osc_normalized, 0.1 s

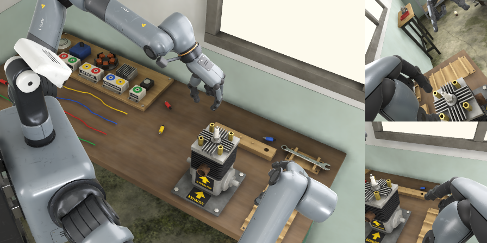R 514 -277 279, -27 49 -83, 88 48 0, 71, tips 16 -13 122, 29 105 124, 6 44 75, -13 40 66. L 501 11 325, 0 0 -100, -59 80 0, 21, tips 17 -20 123, 26 -72 124, 6 -44 75, -13 -40 66. Base. Camera -32 -780 1219, 35 60 -72, 87 -48 2

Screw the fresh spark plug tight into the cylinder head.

done
